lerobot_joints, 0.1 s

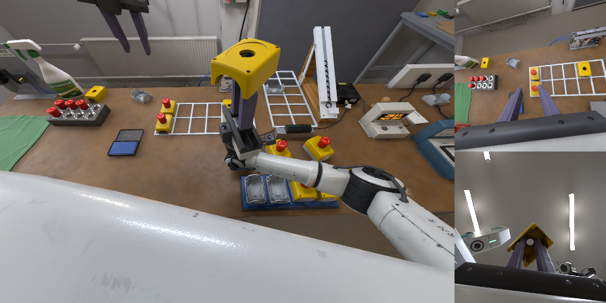R joints 54 6 -93 83 -124 -99 -142, 365 37 427, 1 1 100, 87 49 -1, 25. L joints 135 47 -123 92 94 -86 54, 549 366 344, 31 28 -91, 32 -93 -17, 42. Torso joints 369. Base. Head 13 57. Camera 138 15 544, 53 12 -84, 22 -98 0
{"right_j1.pos": 54.4, "right_j2.pos": 5.9, "right_j3.pos": -93.0, "right_j4.pos": 83.1, "right_j5.pos": -124.3, "right_j6.pos": -99.2, "right_j7.pos": -141.6, "right_grip.pos": 20, "left_j1.pos": 134.7, "left_j2.pos": 47.3, "left_j3.pos": -123.4, "left_j4.pos": 92.0, "left_j5.pos": 94.3, "left_j6.pos": -86.2, "left_j7.pos": 54.0, "left_grip.pos": 33, "t1.pos": 368.9, "forward.pos": 0.0, "left.pos": 0.0, "turn_left.pos": 0.0, "pan.pos": 12.5, "tilt.pos": 57.3}

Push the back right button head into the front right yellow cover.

{"right_j1.pos": 54.4, "right_j2.pos": 5.8, "right_j3.pos": -93.0, "right_j4.pos": 83.1, "right_j5.pos": -124.3, "right_j6.pos": -99.3, "right_j7.pos": -141.6, "right_grip.pos": 12, "left_j1.pos": 131.5, "left_j2.pos": 52.6, "left_j3.pos": -123.6, "left_j4.pos": 91.9, "left_j5.pos": 86.8, "left_j6.pos": -84.1, "left_j7.pos": 55.4, "left_grip.pos": 33, "t1.pos": 368.9, "forward.pos": 0.0, "left.pos": 0.1, "turn_left.pos": 0.0, "pan.pos": 12.5, "tilt.pos": 57.3}
